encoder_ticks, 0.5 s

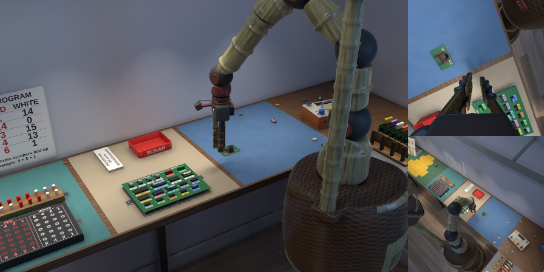R joints -9 3 37 105 1 34 137, 487 79 100, 1 1 -100, -78 62 0, 20. Torso joints 248. Base. Camera -520 1213 990, 60 -63 -49, -73 -69 -1
1942,2083,2471,3246,2060,2432,3608,20,248,0,0,2048

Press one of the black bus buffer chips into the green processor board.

2149,2011,2490,3336,2056,2403,3543,20,248,0,0,2048
